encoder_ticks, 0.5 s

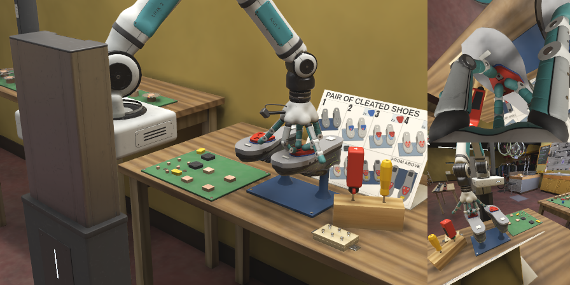R joints 30 32 111 0 38 -28, 489 -252 192, 0 0 -100, 100 -3 0, 22, tips 0 -19 133, 109 -35 133, 11 15 132, -11 15 132, -110 -36 131. Torso joints 763. Base. Camera -800 -1197 809, 66 66 -35, 70 -71 -2
2393,2410,3307,2043,2475,1725,22,0,-19,133,109,-35,133,11,15,132,-11,15,132,-110,-36,131,763,0,0,2048

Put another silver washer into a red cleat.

2390,2387,3320,2044,2486,1729,22,0,-19,132,114,-37,128,11,15,132,-11,15,132,-113,-37,128,763,0,0,2048
